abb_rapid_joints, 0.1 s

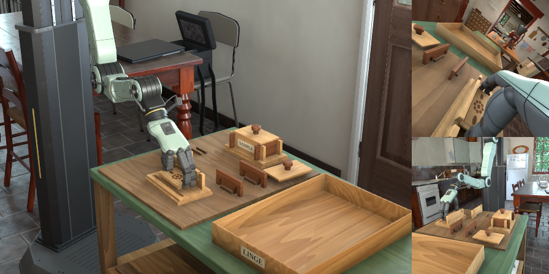R joints 25 13 94 4 -70 -6, 629 -219 55, 1 0 -100, 95 -33 1, 103, tips 19 -4 148, 31 118 150, 8 118 150, -14 51 67. Torso joints 668. Base. Camera 1750 -1532 913, -56 73 -39, 79 61 0
MoveAbsJ [24.8,13.3,94.4,3.8,-70.1,-5.8], vmax, fine, tool0;
g_MoveTo 103.1;
Set_thumb [19.1,-4.0,148.4];
Set_index [30.8,118.1,150.1];
Set_middle [7.9,118.3,149.8];
Set_ring [-14.2,50.9,67.4];
Set_torso [667.9];
Set_base [0.0,0.0,0.0];

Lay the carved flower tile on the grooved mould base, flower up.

MoveAbsJ [24.6,13.1,93.6,3.7,-69.0,-5.6], vmax, fine, tool0;
g_MoveTo 88.2;
Set_thumb [19.3,7.7,150.4];
Set_index [30.0,112.6,151.1];
Set_middle [7.9,112.9,150.0];
Set_ring [-14.2,50.9,67.3];
